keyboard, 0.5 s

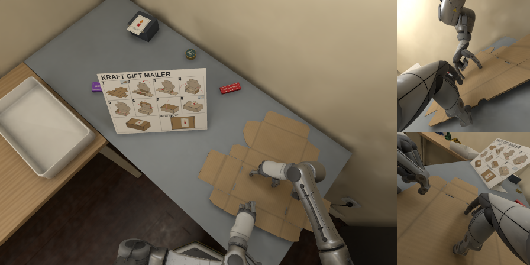R 252 1009 166, -9 98 -16, -87 0 49, 57, tips 10 0 134, 16 99 135, 7 47 71, -11 45 63. L 177 990 37, 15 90 41, -30 44 -85, 38, tips 13 -11 124, 17 -82 123, 7 -47 81, -11 -44 72. Base. Camera 1026, -1 93 35, 100 2 0

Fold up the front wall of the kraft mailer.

R> x15 L> d7 r25 w15 x25 thumb 1 -4 -2
